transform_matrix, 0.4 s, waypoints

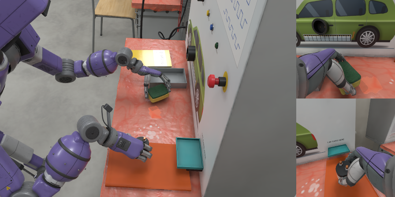R 581 -103 933, 32 52 -79, 85 -53 0, 46, tips 15 14 124, 21 74 126, 4 75 125, -13 67 121. L 640 263 865, 30 -50 -81, -94 -32 -15, 90, tips 15 8 124, 21 -97 125, 4 -97 125, -13 -93 121. Camera 594 -766 1772, 0 74 -68, 100 3 4
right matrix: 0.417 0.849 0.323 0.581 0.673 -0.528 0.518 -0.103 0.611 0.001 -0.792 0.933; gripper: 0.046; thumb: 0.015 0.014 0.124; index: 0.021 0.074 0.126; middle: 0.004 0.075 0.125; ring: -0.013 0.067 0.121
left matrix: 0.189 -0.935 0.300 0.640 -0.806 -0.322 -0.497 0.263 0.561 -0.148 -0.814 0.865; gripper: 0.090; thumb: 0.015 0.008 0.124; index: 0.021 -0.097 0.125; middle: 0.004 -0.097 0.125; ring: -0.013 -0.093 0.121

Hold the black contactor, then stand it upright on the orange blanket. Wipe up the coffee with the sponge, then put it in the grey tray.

right matrix: 0.419 0.849 0.321 0.580 0.673 -0.528 0.518 -0.103 0.609 -0.001 -0.793 0.898; gripper: 0.031; thumb: 0.017 0.047 0.116; index: 0.020 0.053 0.120; middle: 0.004 0.064 0.122; ring: -0.012 0.065 0.121
left matrix: 0.153 -0.948 0.278 0.670 -0.813 -0.281 -0.510 0.348 0.562 -0.148 -0.814 0.897; gripper: 0.086; thumb: 0.015 0.005 0.125; index: 0.021 -0.096 0.126; ring: -0.012 -0.093 0.121
